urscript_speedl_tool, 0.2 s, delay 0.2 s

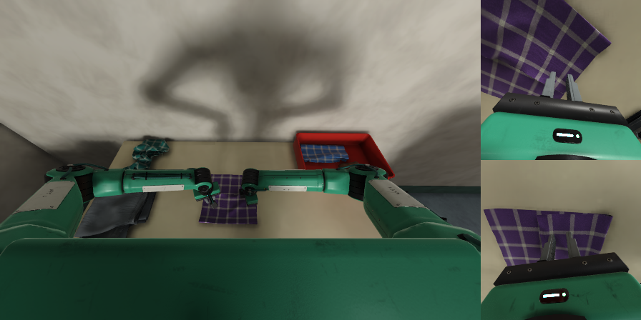R 41 768 303, 0 100 1, 20 1 -98, 22. L -148 771 306, 0 100 0, -94 0 -33, 22. Base. Head 0 54. Camera 816, 0 82 58, 100 0 0

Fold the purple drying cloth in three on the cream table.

speedl(in_tool([-0.002, -0.025, 0.002, 0.00, 0.00, 0.06]), a=5) # right
rq_move(177) # right
speedl(in_tool([-0.022, -0.018, 0.003, -0.04, -0.01, -0.69]), a=5) # left
rq_move(178) # left
set_base([0.000, 0.000, 0.00])
set_head([0.00, 0.00])
